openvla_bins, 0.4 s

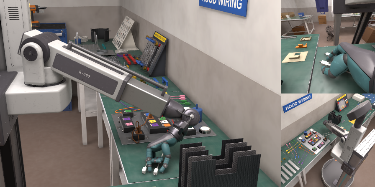R 53 269 1259, -10 93 -35, -99 -5 15, 11, tips 17 26 122, 15 68 123, 6 36 87, -8 31 78, -18 32 70. Base. Camera 678, 0 -95 -33

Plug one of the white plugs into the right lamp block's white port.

129 125 127 128 128 128 0 129 138 125 129 118 126 129 126 124 128 127 124 130 127 122 128 128 128
